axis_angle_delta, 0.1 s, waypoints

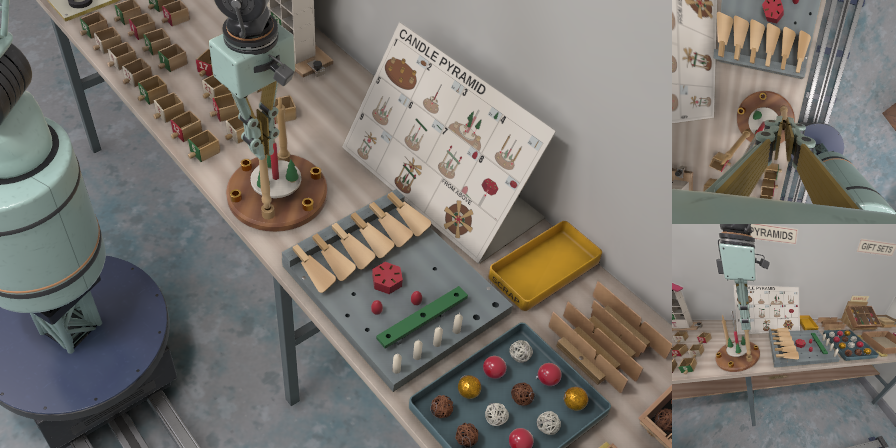R 225 -510 192, 0 0 -100, -96 29 0, 6. Base. Camera -647 -1267 1281, 54 37 -75, 56 -83 -1

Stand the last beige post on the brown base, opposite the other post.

position: 0.0 0.0 -0.3; rotation: 0.61 -0.78 0.10 0.4; gripper: 0.0
base: 0.0 0.0 0.0
